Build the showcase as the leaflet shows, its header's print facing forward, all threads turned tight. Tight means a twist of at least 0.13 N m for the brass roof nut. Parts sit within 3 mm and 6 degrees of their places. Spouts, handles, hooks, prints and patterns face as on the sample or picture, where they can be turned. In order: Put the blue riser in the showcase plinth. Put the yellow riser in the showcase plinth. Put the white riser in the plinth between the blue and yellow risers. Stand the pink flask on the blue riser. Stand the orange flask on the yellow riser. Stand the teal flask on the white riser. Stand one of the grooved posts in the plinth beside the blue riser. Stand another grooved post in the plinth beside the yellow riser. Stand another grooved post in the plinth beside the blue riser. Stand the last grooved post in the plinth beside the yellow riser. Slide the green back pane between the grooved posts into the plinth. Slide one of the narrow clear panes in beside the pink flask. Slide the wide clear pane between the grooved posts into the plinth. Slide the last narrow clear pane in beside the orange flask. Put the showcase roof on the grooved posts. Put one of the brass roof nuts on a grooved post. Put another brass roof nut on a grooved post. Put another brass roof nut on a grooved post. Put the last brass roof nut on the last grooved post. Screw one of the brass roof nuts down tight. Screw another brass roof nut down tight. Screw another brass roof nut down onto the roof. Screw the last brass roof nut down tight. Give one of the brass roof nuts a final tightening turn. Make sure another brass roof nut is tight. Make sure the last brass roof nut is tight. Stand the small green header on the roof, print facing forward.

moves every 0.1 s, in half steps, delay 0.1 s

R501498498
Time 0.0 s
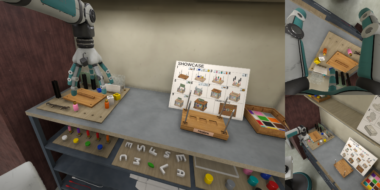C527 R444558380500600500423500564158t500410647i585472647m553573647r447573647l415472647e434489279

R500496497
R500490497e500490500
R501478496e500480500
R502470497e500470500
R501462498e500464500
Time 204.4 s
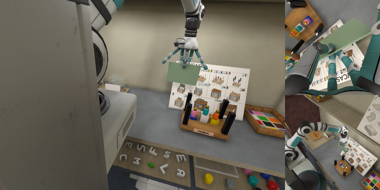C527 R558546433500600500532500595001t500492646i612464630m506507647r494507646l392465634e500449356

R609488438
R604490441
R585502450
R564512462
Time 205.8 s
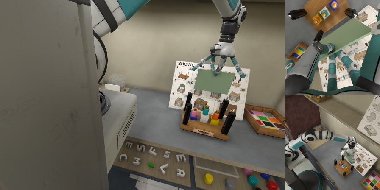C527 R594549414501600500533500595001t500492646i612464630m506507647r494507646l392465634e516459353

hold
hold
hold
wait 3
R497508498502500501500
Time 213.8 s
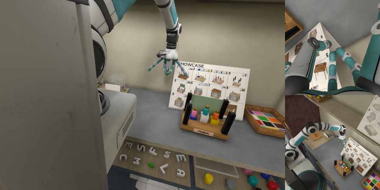C527 R541565456500600500529500596016t500483646i613463629m510513646r491513647l388463629e496462373

B500504500
B500515500
B501530499
R490496500 B501544498
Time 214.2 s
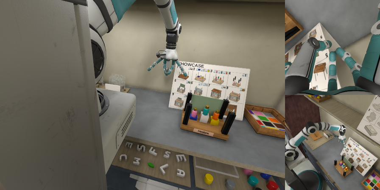C527 R539565456500600500529500596016t500483646i613463629m510513646r491513647l388463629e493462373

B501553499
B501557499
B501555499
B501547498
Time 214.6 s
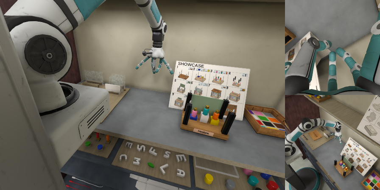C527 R518565462500600500529500596016t500483646i613463629m510513646r491513647l388463629e473462379

B501536499
B500521500
hold
hold
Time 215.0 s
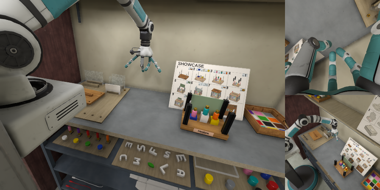C527 R502565466501600500530500596016t500483646i613463629m510513646r491513647l388463629e457462383

hold
hold
hold
hold
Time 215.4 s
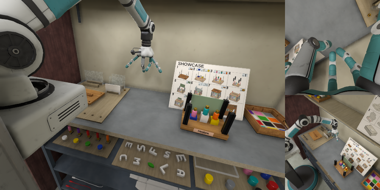C527 R504565466500600500530500596016t500483646i613463629m510513646r491513647l388463629e458462383

hold
hold
R491498506
R477496515
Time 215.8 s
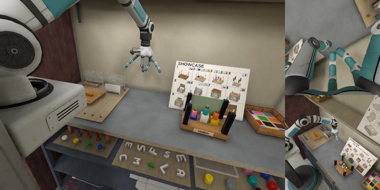C527 R503565466500600500530500596016t500483646i613463629m510513646r491513647l388463629e457462383

R455496532502498501500
R436496548504498501500
R421496562504498501500
R413496570504498501500
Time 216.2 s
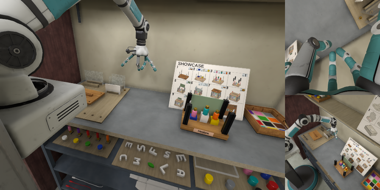C527 R494565473500600502529499596016t500483646i613463629m510513646r491513647l388463629e454463386

R409496572504498501500
R407494571504498501500
R408492570504498501500
R409490568503498502500
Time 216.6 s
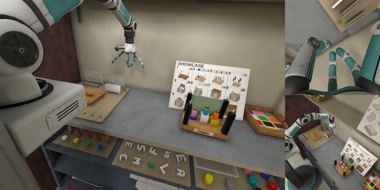C527 R474564489499600504527496596016t500483646i613463629m510513646r491513647l388463629e446469393

R419494562503498502500
R431500552504498501500
R458510531
R485516511
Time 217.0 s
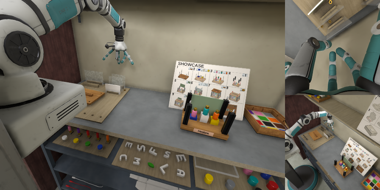C527 R456563503499600506526495596016t500483646i613463629m510513646r491513647l388463629e438479401

R500512500
hold
hold
hold
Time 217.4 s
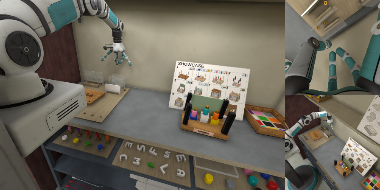C527 R453566505499600507526494596016t500483646i613463629m510513646r491513647l388463629e437482402

hold
hold
R503498495
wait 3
R501512498r499501500
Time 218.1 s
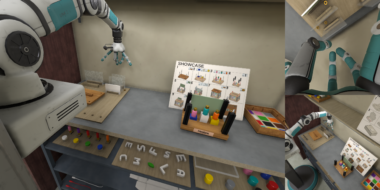C527 R454566505499600507526494596016t500483646i613463629m510513646r491513647l388463629e437482402

R499532502
R498562506
R497584508
R499590504
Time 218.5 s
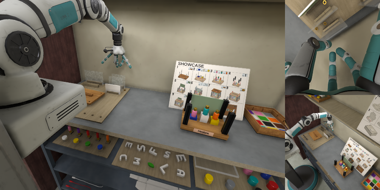C527 R453573506499600507526494596017t500483646i613463629m510513646r490514647l388463629e437487404

R500578500502500501500
R502556497
R502534497
hold
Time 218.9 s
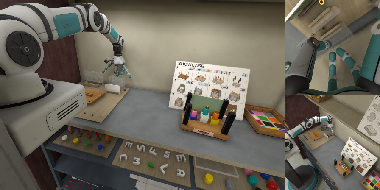C527 R453591507498600507526494596017t500483646i613463629m510513646r490514647l388463629e438497406

R501502496
R501498496
hold
Rt500501500m499499500r501498500
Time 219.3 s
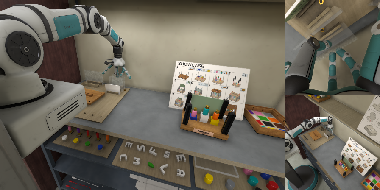C527 R453593507498600507526494596017t500483646i613463629m510513646r490514647l388463629e438498407

Rt500504500m497496500r503496500
Rr503496500
Rt500504500m497496500r503496500
Rt500504500m497496500r503495500
Rt500504501m497496500r503495500
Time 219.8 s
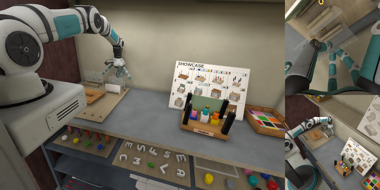C527 R453593507498600507526494596009t500487646i613463629m507510647r492511647l388463629e438498407

Rt500504500m496495501r504495500
Rt500501499m497497500r505494501
Rt500510493i497501503m493492493r507491493l502501502
Rt500520486i495502505m488485485r513484485l506502505
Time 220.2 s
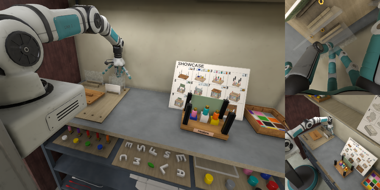C527 R453593507498600507526494596004t500490647i613463629m507508649r493508650l388463629e438498406

Rt500526480i494502505m484481480r516481478
Rt500524482i494502505m485481482r515481481l506502505
Ri494502505m485480483r515480482l506502505
Ri494502505l506502505
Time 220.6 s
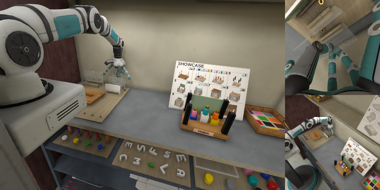C527 R453593507498600507526494596001t500492645i607465634m505507647r494507647l393465634e438498407

Ri494502504l506502504
Ri505499495l495498495
Ri505499496l495498495
Ri507498494l492498493
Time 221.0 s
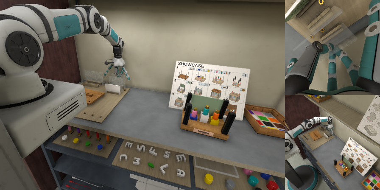C527 R453593507498600507526494596001t500492645i601467638m505507647r494507647l399467638e438498406

Ri506498494l493498494
Ri505498495
hold
hold
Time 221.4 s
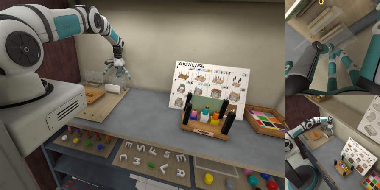C527 R453593507498600507526494596001t500492645i609465632m505507647r494507647l390465631e438498406

hold
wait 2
R501486496
R501472496
R501458496
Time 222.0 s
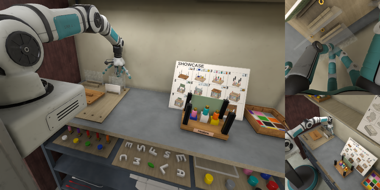C527 R453591507498600507526494596001t500492645i611464630m505507647r494507647l389464629e438498406

R505448493
R523444482500508500500
R544444465499516502500
R571452445499526502500
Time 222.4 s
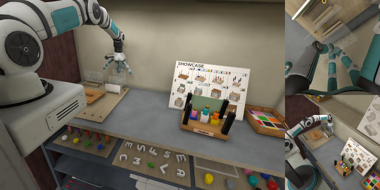C527 R456581505498600507530494595001t500492645i611464630m505507647r494507647l389464629e438490404

R592460430499534502500
R600466422499538502500
R601468420497540500500
R601470420497540500500
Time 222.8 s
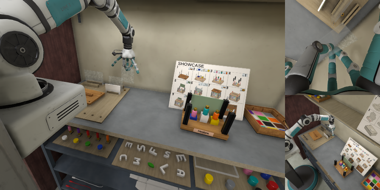C527 R476573490499600507553495585001t500492645i611464630m505507647r494507647l389464629e446474396

R601472420500538500500
R600470419500538500500
R597470417497540500500
R595470416497540500500
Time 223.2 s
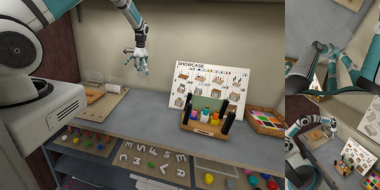C527 R498567473500600507576495565001t500492645i611464630m505507647r494507647l388464629e455464386

R592470413500538500500
R590468409500538500500
R586466407498540499500
R585466409498540499500
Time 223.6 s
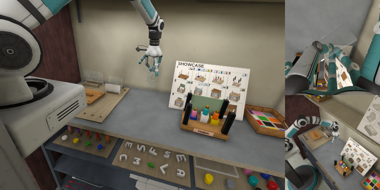C527 R518561454502600506592496540001t500492645i611464630m505507647r494507647l388464629e462457376

R585466409500538500500
R585466409500538500500
R587466410500540500500
R587464410500540500500
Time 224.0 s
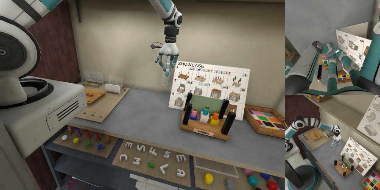C527 R537554435503600505599496511001t500492645i611464630m505507647r494507647l388464629e467452366

R585466409500538500500
R584468410500538500500
R580472412498536499500
R568486426498532499500
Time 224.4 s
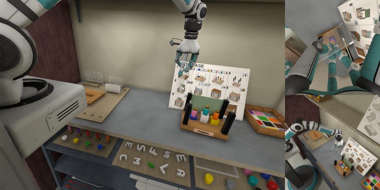C527 R554547418504600505599497485001t500492645i611464630m505507647r494507647l388464629e474452358

R552498444501524498500
R528510468501514498500
R505518489
R496514499
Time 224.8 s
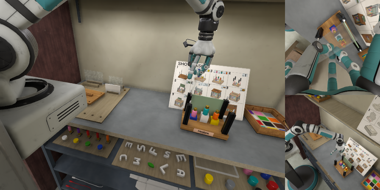C527 R566548405505600504594497467001t500492645i611464630m505507647r494507647l388464629e479454353

hold
hold
hold
hold
hold
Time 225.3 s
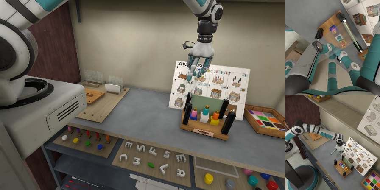C527 R566549406505600504594497467001t500492645i611464630m505507647r494507647l388464629e479454354

R494496501
hold
hold
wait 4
R495508497502500497500
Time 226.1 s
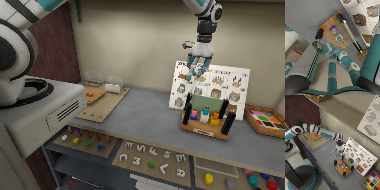C527 R566549406505600504594497467001t500492645i611464630m505507647r494507647l388464629e479454354

R493520495502500494500
R493526495501500491500
R495528497504500491500
R495522497
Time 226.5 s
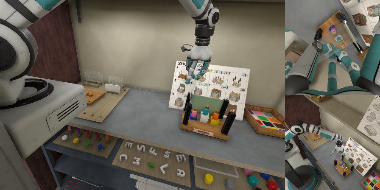C527 R565553405509599505594493467001t500492645i611464630m505507647r494507647l388464629e478453353

R497514498
R497508498
R497506498
R498502496
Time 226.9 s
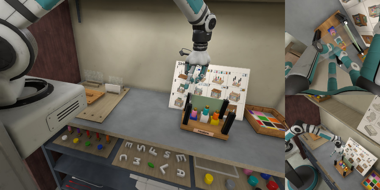C527 R565557405511599507594492467001t500492645i611464630m505507647r494507647l388464629e478453353

R496502495
R497502498498500499500
R498502499497500500500
R499502502497500500500
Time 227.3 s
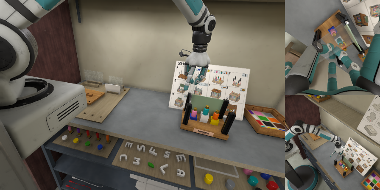C527 R565559405511599506594491467001t500492645i611464630m505507647r494507647l388464629e478453353

R499504502497500500500
hold
hold
hold
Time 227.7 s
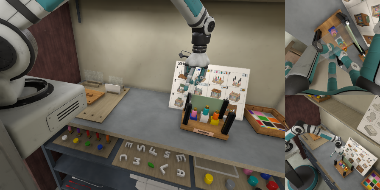C527 R565560405511599504594491467001t500492645i611464630m505507647r494507647l388464629e479455355

R498510499
R499526502497500500500
R499546502
R497560500
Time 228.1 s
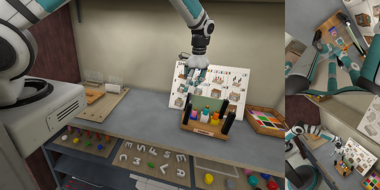C527 R565563405511599503594491467001t500492645i611464630m505507647r494507647l388464629e480456355

R497568498
R498566499
R498560499
R497550498
